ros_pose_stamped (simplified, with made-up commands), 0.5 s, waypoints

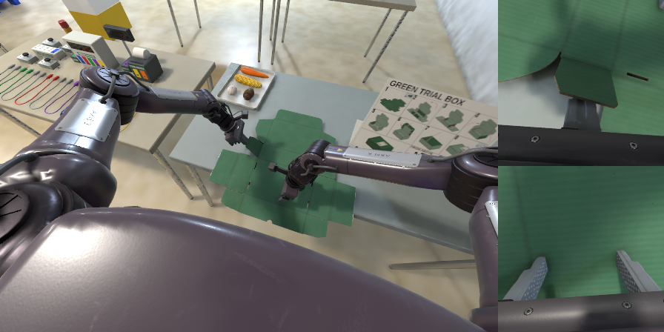R 437 -20 817, 9 14 -99, 100 0 9, 85. L 584 182 844, 9 -58 -81, -98 -17 2, 0. Base. Camera 117 23 1508, 47 16 -87, 32 -95 0
right_pose: {position: {x: 0.4368, y: -0.0204, z: 0.8166}, orientation: {x: -0.702, y: -0.707, z: -0.082, w: 0.019}}
right_gripper: {position: 0.0849}
left_pose: {position: {x: 0.5843, y: 0.1825, z: 0.8439}, orientation: {x: 0.731, y: -0.609, z: 0.230, w: 0.203}}
left_gripper: {position: 0.0000}
base: {forward: 0.0000, left: 0.0000, turn_left: 0.000}

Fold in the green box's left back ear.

right_pose: {position: {x: 0.4379, y: -0.0219, z: 0.8076}, orientation: {x: -0.705, y: -0.706, z: -0.048, w: 0.053}}
right_gripper: {position: 0.0850}
left_pose: {position: {x: 0.5839, y: 0.1274, z: 0.8700}, orientation: {x: 0.775, y: -0.583, z: 0.199, w: 0.143}}
left_gripper: {position: 0.0004}
base: {forward: 0.0002, left: 0.0000, turn_left: 0.000}
